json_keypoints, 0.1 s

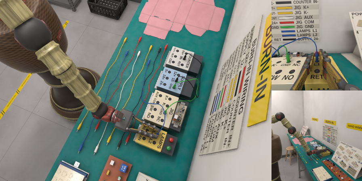R 744 -445 76, 96 -27 -3, -27 -96 2, 19. Base. Camera 711 -588 895, -8 38 -92, 99 11 -5
{"arm": {"points": [628.4, -412.5, 80.2, 749.2, -426.2, 75.9, 738.6, -463.7, 76.5]}, "base": [0.0, 0.0, 0.000]}

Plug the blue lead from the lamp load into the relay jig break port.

{"arm": {"points": [626.7, -412.2, 80.6, 747.4, -425.8, 76.3, 736.9, -463.3, 76.8]}, "base": [0.0, -0.1, 0.000]}
